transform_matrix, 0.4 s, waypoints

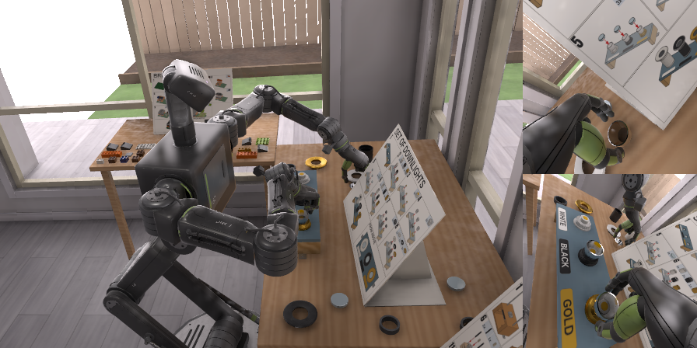R 322 94 923, -1 -1 -100, 46 89 -1, 53, tips 15 13 124, 24 81 125, 6 81 126, -10 40 65, -21 39 59. L 462 393 867, 0 1 -100, -100 9 0, 54, tips 14 -13 124, 24 -82 125, 6 -82 125, -10 -40 66, -22 -39 60. Base. Camera 567 -977 1752, -27 81 -52, 96 27 -8
right matrix: -0.885 0.465 -0.008 0.322 0.465 0.885 -0.008 0.094 0.004 -0.011 -1.000 0.923; gripper: 0.053; thumb: 0.015 0.013 0.124; index: 0.024 0.081 0.125; middle: 0.006 0.081 0.126; ring: -0.010 0.040 0.065; little: -0.021 0.039 0.059
left matrix: -0.094 -0.996 -0.002 0.462 -0.996 0.094 0.009 0.393 -0.009 0.003 -1.000 0.867; gripper: 0.054; thumb: 0.014 -0.013 0.124; index: 0.024 -0.082 0.125; middle: 0.006 -0.082 0.125; ring: -0.010 -0.040 0.066; little: -0.022 -0.039 0.060
base: 0.000 0.000 0.000

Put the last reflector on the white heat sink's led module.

right matrix: -0.885 0.465 -0.008 0.322 0.465 0.885 -0.008 0.094 0.004 -0.011 -1.000 0.922; index: 0.024 0.081 0.126; ring: -0.010 0.041 0.066
left matrix: -0.096 -0.995 -0.002 0.462 -0.995 0.096 0.010 0.393 -0.010 0.003 -1.000 0.848; gripper: 0.041; thumb: 0.015 -0.019 0.124; index: 0.024 -0.073 0.125; middle: 0.006 -0.073 0.125; little: -0.021 -0.039 0.060
